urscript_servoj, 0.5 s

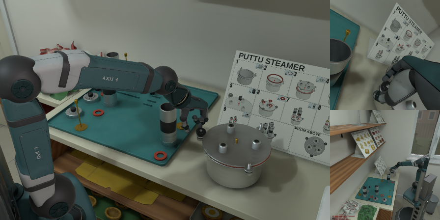R joints -5 -7 120 30 0, 506 56 137, 0 0 -100, 100 9 0, 17, tips 18 26 124, 15 71 125, 6 44 74. Torso joints 474. Base. Camera 60 -690 781, 35 75 -56, 90 -43 -2
servoj([-0.0916, -0.1195, 2.0938, 0.5199, 0.0000])
rq_move(210)
set_thumb([0.018, 0.026, 0.124])
set_index([0.015, 0.071, 0.125])
set_middle([0.006, 0.044, 0.074])
set_torso([0.474])
set_base([0.000, 0.000, 0.0000])

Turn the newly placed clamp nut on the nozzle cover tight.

servoj([-0.0282, -0.1113, 2.0823, 0.5285, -0.0006])
rq_move(204)
set_thumb([0.015, 0.023, 0.124])
set_middle([0.007, 0.044, 0.074])
set_base([0.000, 0.000, -0.0003])
